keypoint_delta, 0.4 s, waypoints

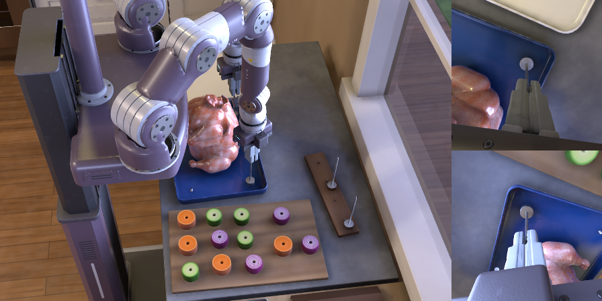R 71 1267 1071, 0 100 0, -80 1 -61, 4. L 27 1272 1336, 1 100 0, 94 -1 34, 4. Base. Camera 2195, 0 76 65, 100 0 0

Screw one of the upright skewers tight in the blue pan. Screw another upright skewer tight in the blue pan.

R500501499500499484500499517 L500500499494500486504500518 B500500500
